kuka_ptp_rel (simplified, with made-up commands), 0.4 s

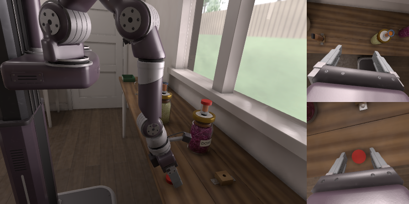R joints 36 37 83 57 143 24 4, 369 -350 774, 43 -2 -90, -6 -100 -1, 70. L joints 25 10 5 141 84 16 65, 386 273 1101, 46 -8 -89, -17 -98 0, 94. Torso joints 805. Base. Camera 123 -784 1219, 31 88 -35, 95 -31 7

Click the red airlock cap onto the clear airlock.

R: PTP_REL {A1 -0.06, A2 1.32, A3 -0.32, A4 -0.99, A5 0.00, A6 -0.04, A7 0.07}
L: PTP_REL {A1 -0.04, A2 0.03, A3 -0.02, A4 -0.02, A5 -0.01, A6 -0.03, A7 0.05}
